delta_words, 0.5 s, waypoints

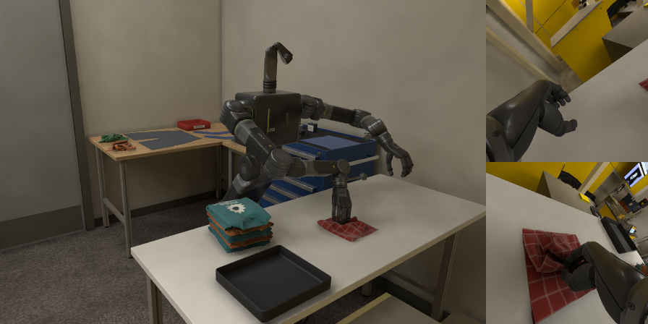R 430 665 1378, 0 100 -1, -6 -1 -100, 0, tips 17 46 120, 21 59 124, 4 60 123, -13 61 122, -28 63 109. L 682 495 1503, 11 98 -14, -59 17 79, 39, tips 14 -20 125, 21 -74 125, 4 -74 125, -12 -74 121, -28 -77 109. Base. Camera 1482, 0 29 96, 100 -2 0

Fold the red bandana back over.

R away 2t501510497i499491498m500494499r500496500l501495500 L right 0 open 1t500500500i500501500m500501500l500500500 B500500500
